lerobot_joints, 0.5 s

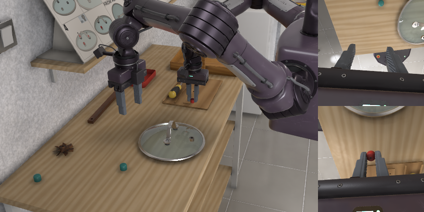R joints 111 32 -117 101 -71 14 59, 485 -143 93, 0 0 -100, 99 14 0, 15. L joints 154 39 -144 100 -79 43 127, 472 295 291, 0 -1 -100, -9 -100 1, 60. Torso joints 673. Base. Camera -89 1085 830, 44 -75 -49, -87 -49 -4
{"right_j1.pos": 111.0, "right_j2.pos": 31.9, "right_j3.pos": -117.1, "right_j4.pos": 101.2, "right_j5.pos": -71.3, "right_j6.pos": 13.9, "right_j7.pos": 59.3, "right_grip.pos": 14, "left_j1.pos": 153.9, "left_j2.pos": 39.3, "left_j3.pos": -143.7, "left_j4.pos": 99.8, "left_j5.pos": -78.9, "left_j6.pos": 43.1, "left_j7.pos": 127.1, "left_grip.pos": 55, "t1.pos": 673.2, "forward.pos": 0.0, "left.pos": 0.0, "turn_left.pos": 0.0}

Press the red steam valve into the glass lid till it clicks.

{"right_j1.pos": 108.9, "right_j2.pos": 17.0, "right_j3.pos": -111.5, "right_j4.pos": 103.3, "right_j5.pos": -70.6, "right_j6.pos": 13.7, "right_j7.pos": 77.0, "right_grip.pos": 0, "left_j1.pos": 153.9, "left_j2.pos": 39.4, "left_j3.pos": -143.7, "left_j4.pos": 99.9, "left_j5.pos": -78.8, "left_j6.pos": 43.0, "left_j7.pos": 127.2, "left_grip.pos": 55, "t1.pos": 674.1, "forward.pos": 0.1, "left.pos": 0.0, "turn_left.pos": 0.0}
